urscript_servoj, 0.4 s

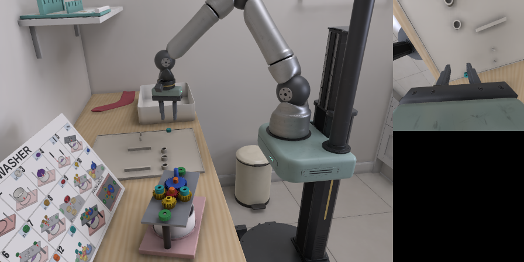R joints 49 29 41 112 -25 48 -71, 487 -130 916, 0 1 -100, 97 -25 0, 38. Torso joints 487. Base. Camera 489 995 1372, -9 -90 -42, -99 11 -3
servoj([0.8595, 0.5112, 0.7137, 1.9513, -0.4342, 0.8409, -1.2322])
rq_move(166)
set_torso([0.487])
set_base([0.000, 0.000, 0.0000])

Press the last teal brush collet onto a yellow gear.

servoj([0.9853, 0.6524, 0.7110, 1.8535, -0.5523, 0.8455, -1.5402])
